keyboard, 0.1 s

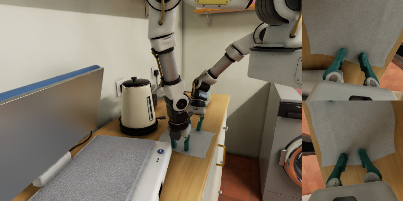R 168 392 768, -25 85 -46, -88 0 48, 27. L 90 392 626, 9 98 16, 88 0 -48, 31. Camera 409, -1 32 95, 100 5 0

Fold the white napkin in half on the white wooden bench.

R> w1 x8 L> x8
